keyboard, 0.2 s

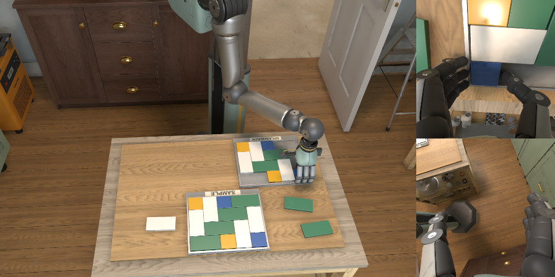R -469 730 1584, -9 80 -60, -99 1 17, 126, tips 0 -75 145, 23 74 147, 0 74 147, -23 74 147. L 348 1181 878, 0 100 -2, -5 2 100, 56, tips 0 38 145, 23 -36 146, 0 -36 146, -23 -36 147. Base. Camera 2063, 0 75 66, 100 0 0

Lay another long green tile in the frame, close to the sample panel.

L> a1 r4 z2
